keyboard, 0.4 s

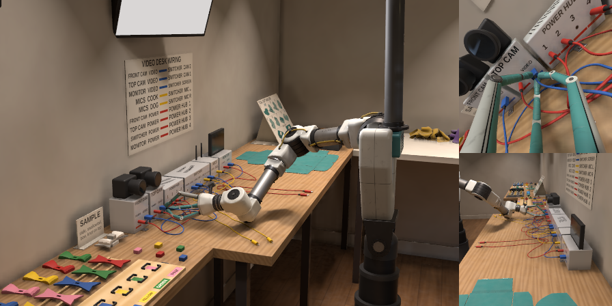R -226 677 2032, -88 24 41, 32 94 15, 8, tips 0 -13 200, 10 7 200, -3 6 200. Base. Camera 717, 0 22 98, 100 0 0

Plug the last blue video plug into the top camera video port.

> a1 f1 s1 x8 thumb 0 6 -2 index -1 0 -1
